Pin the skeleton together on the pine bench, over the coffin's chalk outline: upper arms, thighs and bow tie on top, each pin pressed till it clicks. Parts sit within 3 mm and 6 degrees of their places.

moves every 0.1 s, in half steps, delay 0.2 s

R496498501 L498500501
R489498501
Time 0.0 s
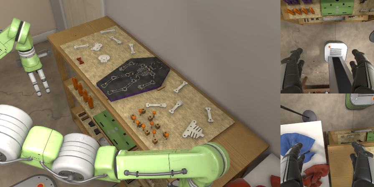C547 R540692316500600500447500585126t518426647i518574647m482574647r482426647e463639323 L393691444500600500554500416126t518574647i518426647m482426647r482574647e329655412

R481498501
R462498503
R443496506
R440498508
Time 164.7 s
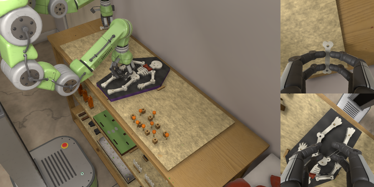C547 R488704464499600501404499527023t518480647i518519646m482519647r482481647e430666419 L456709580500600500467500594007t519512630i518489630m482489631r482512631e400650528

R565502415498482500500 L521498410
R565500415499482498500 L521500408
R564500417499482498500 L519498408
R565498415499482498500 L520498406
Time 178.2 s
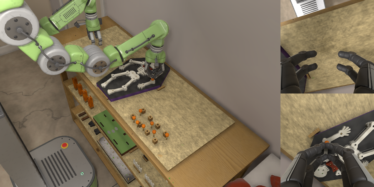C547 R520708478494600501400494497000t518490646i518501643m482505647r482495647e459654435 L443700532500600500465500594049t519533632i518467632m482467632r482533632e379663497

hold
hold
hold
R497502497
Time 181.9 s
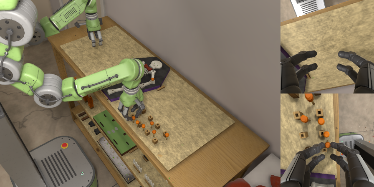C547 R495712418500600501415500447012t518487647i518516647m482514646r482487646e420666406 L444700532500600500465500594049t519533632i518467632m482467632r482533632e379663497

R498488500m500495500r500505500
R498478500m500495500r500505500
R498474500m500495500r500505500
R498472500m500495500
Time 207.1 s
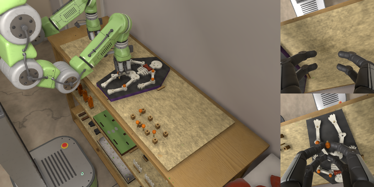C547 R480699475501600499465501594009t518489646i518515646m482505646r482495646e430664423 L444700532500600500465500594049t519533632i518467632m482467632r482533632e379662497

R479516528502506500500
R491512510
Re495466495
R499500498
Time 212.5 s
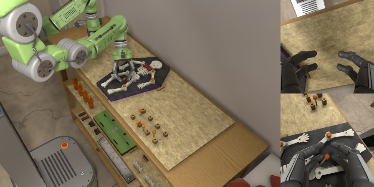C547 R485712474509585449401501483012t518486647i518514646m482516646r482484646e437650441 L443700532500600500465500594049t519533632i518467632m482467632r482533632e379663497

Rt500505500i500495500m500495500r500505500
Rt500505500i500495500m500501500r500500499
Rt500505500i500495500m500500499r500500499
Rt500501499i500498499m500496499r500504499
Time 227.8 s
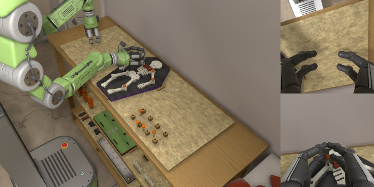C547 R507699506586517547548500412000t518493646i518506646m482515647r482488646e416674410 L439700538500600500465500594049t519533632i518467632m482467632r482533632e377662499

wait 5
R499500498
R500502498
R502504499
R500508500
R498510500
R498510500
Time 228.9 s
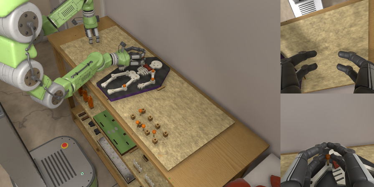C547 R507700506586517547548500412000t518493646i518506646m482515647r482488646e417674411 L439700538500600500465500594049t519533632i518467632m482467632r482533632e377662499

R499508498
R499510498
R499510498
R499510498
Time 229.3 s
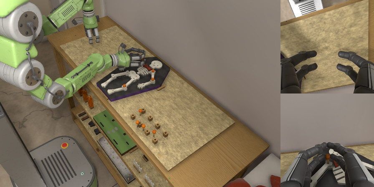C547 R507703506586517547548500412000t518493646i518506646m482515647r482488646e417674411 L439700538500600500465500594049t519533632i518467632m482467632r482533632e377662499

R499510498
R500508500
R500506500t500502499i500496499
Rr500501500
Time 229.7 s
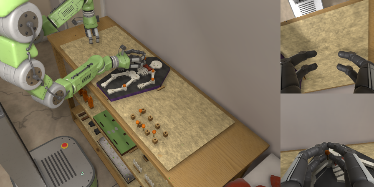C547 R507705506586517547548500412000t518493646i518506646m482510645r482492645e417674411 L439700538500600500465500594049t519533632i518467632m482467632r482533632e377662499

hold
Rt500503501i500498501m500499502r500500502
Rm500498502r500501502
Ri500498500m500497501r500502501
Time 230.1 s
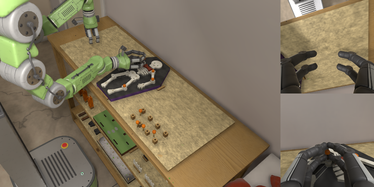C547 R507705506586517547548500412000t518493646i518506646m482510645r482493645e417674411 L439700538500600500465500594049t519533632i518467632m482467632r482533632e377662499

Rt500502499r500501500
Rt500506497i500492496m500494497r500505498
hold
hold
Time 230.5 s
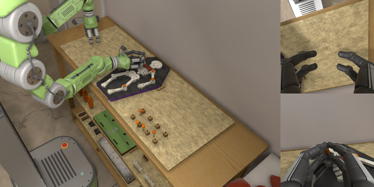C547 R507705506586517547548500412000t519494647i518507648m482507647r482493646e417674411 L439700538500600500465500594049t519533632i518467632m482467632r482533632e377662499

R497498497
R495498497t500505498i500493497m500497498r500502498
R491498494t500500498i500499498m500501499r500498499
R487498493t500491499i500508499m500509500r500491500
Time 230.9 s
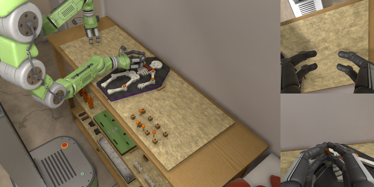C547 R507705506586517547548500412000t519494647i518506647m482507646r482494646e417674411 L439700538500600500465500594049t519533632i518467632m482467632r482533632e377662499

R484496490t500486500i500514500m500514501r500486501
R480492489500500502500t500487500i500514500
R481484487496500509500i500509501
R484472490491502518500t500498500i500504500
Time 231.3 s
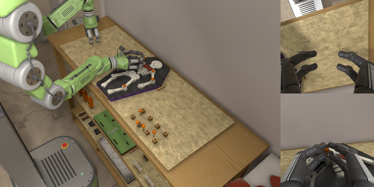C547 R504705505586517547548500412020t518481646i518517646m482518646r482482646e415674409 L439700538500600500465500594049t519533632i518467632m482467632r482533632e377662499

R489464493488504530500i500501500
R496466499484506539500
R501472502479506548500
R506480508477506556500
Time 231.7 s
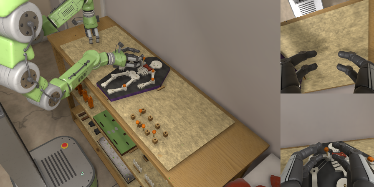C547 R502700503583533544546502411025t518479646i518521647m482521647r482479647e415670408 L439700538500600500465500594049t519533632i518467632m482467632r482533632e377662499

R508484508477506558500
R508486508475506558500
R507488506475506558500
R509492506475508558500
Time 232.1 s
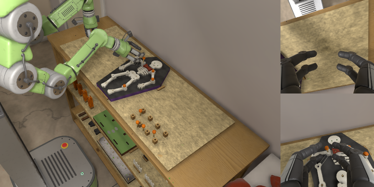C547 R503697504562572530540505408025t518479646i518521646m482521647r482479647e423662421 L439700538500600500465500594049t519533632i518467632m482467632r482533632e377662499

R509496506475508558500
R509500506475508558500
R509500504476508556500
R510502502479506550500
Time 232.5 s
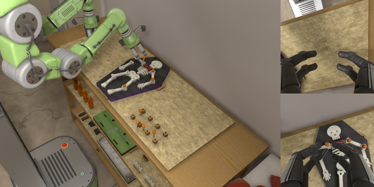C547 R504697506528595513533503406025t518479646i518521646m482521647r482479647e439649437 L439700538500600500465500594049t519533632i518467632m482467632r482533632e377662499

R506504501485504535500
R502504500490504522500
R498504500495502511500
R499502498
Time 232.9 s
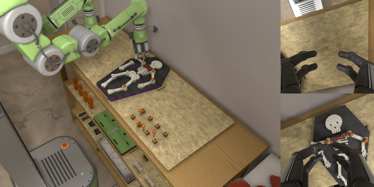C547 R505698506503600501530500405025t518479646i518521646m482521647r482479647e452637448 L439700538500600500465500594049t519533632i518467632m482467632r482533632e377662498

hold
R499500498
hold
Le500480502
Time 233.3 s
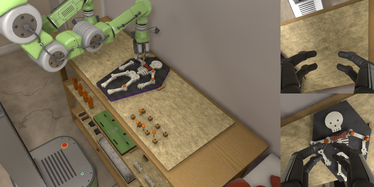C547 R505699506500600500529500404025t518479646i518521646m482521647r482479647e453637449 L439700538500600500465500594049t519533632i518467632m482467632r482533632e377662498

hold
hold
R499500498500492500500
R499502496500484500500
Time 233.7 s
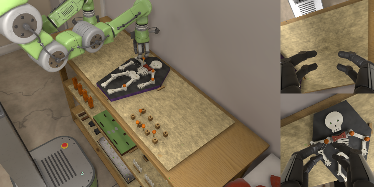C547 R505699506500600500529500404025t518479646i518521646m482521647r482479647e453637449 L439700538500600500465500594049t519533632i518467632m482467632r482533632e377662498

R501506494500472500500
R503508495500464500500
R503508495500462500500
R501508494500462500500
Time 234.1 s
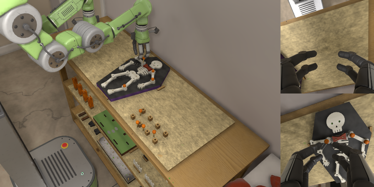C547 R505700506500600500543500410025t518479646i518521646m482521647r482479647e453636449 L439700538500600500465500594049t519533632i518467632m482467632r482533632e377662498

R501508494500462498500
R501510496500466498500
R499514496502478500500
R499518498502488500500
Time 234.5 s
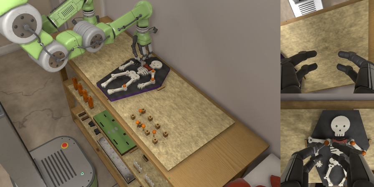C547 R506702505500600500566500425025t518479646i518521646m482521647r482479647e453636448 L439700538500600500465500594049t519533632i518467632m482467632r482533632e377662498

R499516498500496500500
R500508500
hold
R499500498
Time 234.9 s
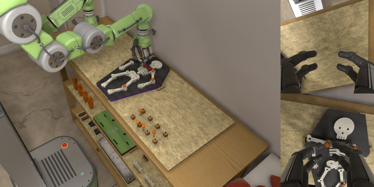C547 R506706505500600500571500430025t518479646i518521646m482521647r482479647e454637448 L439700538500600500465500594049t519533632i518467632m482467632r482533632e377662498

hold
Rt500504500i500495500m500495500r500505500
hold
Rt500504500i500495500m500495500r500505500
Rt500504500i500495500m500495500r500505500
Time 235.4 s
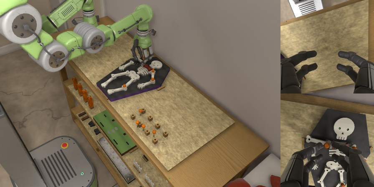C547 R507706505500600500571500430018t518483646i518517647m482517647r482483647e454637448 L439700538500600500465500594049t519533632i518467632m482467632r482533632e377662498

Rt500504500i500495500m500495500r500505500
Rt500504500i500495500m500495500r500505500
Rt500499500i500500499m500495500r500505500
Rt500499500m500495500r500505500
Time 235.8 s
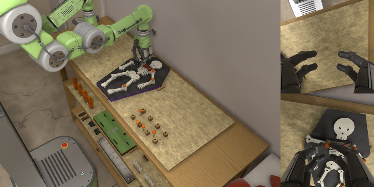C547 R507706505500600500571500430012t518486647i518514647m482512647r482488647e454637448 L439700538500600500465500594049t519533632i518467632m482467632r482533632e377662498

Rm500495500r500505500
Rt500501500i500499500m500499500r500501500
Rt500507497i500491497m500493496r500508496
Rt500512495i500484494m500485492r500515492
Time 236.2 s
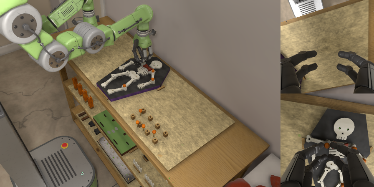C547 R507706505500600500571500430014t518484647i518514646m482507647r482493647e454637448 L439700538500600500465500594049t519533632i518467632m482467632r482533632e377662498

Rt500512495i500483493m500484492r500516492
hold
Rt500512495i500483493r500515492
Rm500485492r500516492
Rm500484492
Ri500482492
Rt500513495
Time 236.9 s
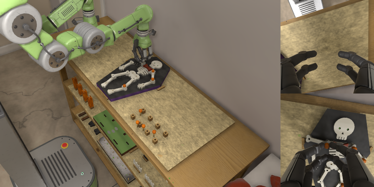C547 R507706505500600500571500430009t518487646i518512646m482505645r482495645e454637448 L439700538500600500465500594049t519533632i518467632m482467632r482533632e377662498

Rm500483491r500517491
Ri500481491
hold
hold
R495500497505500497500
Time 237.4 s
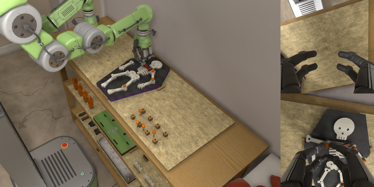C547 R507706505500600500571500430009t518487646i518512646m482505645r482495645e454637448 L439700538500600500465500594049t519533632i518467632m482467632r482533632e377662498

R493500494510500492500
R492502490515500489500
R492500490518500486500
R490502489518500486500
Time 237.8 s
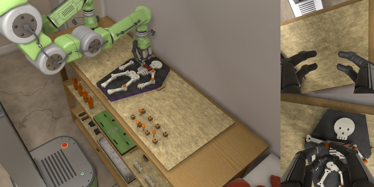C547 R506706505504600506571501430009t518487646i518512646m482505645r482495645e450642444 L439700538500600500465500594049t519533632i518467632m482467632r482533632e377662498

R490502489516500486500
R494504492513500489500
R495502495510500492500
R499502498
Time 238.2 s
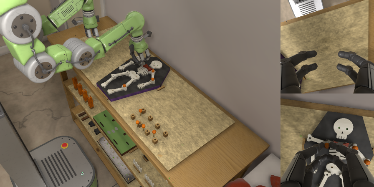C547 R505707503514597519572503430009t518487646i518512646m482505645r482495645e443649436 L439700538500600500465500594049t519533632i518467632m482467632r482533632e377662498

R499502498
R499504498 Le500484502
R499504498
hold
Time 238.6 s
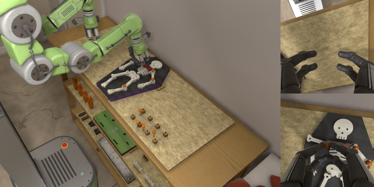C547 R505708503516597520572503430009t519487646i518512646m482505645r482495645e441650434 L439700538500600500465500594049t519533632i518467632m482467632r482533632e377661498

hold
hold
hold
hold
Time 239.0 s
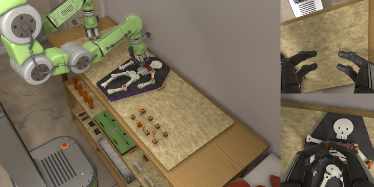C547 R505708503516597520572503430009t519487646i518512646m482505645r482495645e442650434 L439700538500600500465500594049t519533632i518467632m482467632r482533632e377661498

hold
hold
hold
R498502500
R498506500
